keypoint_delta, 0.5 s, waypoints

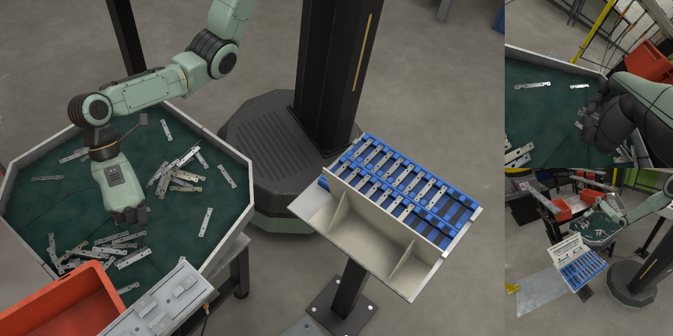R -264 942 541, 2 100 -3, 38 -4 -92, 0, tips 22 42 129, 25 67 131, 8 54 76, -14 52 67. Base. Camera 1010, -1 81 58, 100 1 0

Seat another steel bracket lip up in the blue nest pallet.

R676455565508500506512500508t501506496i501495497m500499501r500500500 B500500500
